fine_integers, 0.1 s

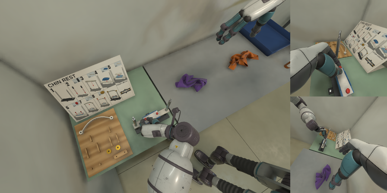R 514 -308 435, 0 0 -100, 59 81 0, 119, tips 21 -14 152, 30 130 154, 6 130 155. L 620 154 128, 55 -27 -79, -43 -90 1, 0, tips 20 -42 154, 25 -70 156, 9 -55 84. Base. Camera 501 276 837, 28 -29 -91, -75 -66 -2
51378,-30764,43535,-9733,-29826,26,11900,2137,-1361,15191,2991,12963,15359,579,13029,15450,61999,15414,12811,27629,-6145,9520,0,2042,-4236,15377,2473,-7021,15551,890,-5478,8410,0,0,0

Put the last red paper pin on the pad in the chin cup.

51348,-30760,43528,-9733,-29827,26,11900,2124,-1353,15192,2996,12954,15362,572,13022,15453,62048,15326,12707,27605,-6101,9422,25,2137,-4779,15258,2550,-6480,15399,892,-5484,8406,-12,-9,-1
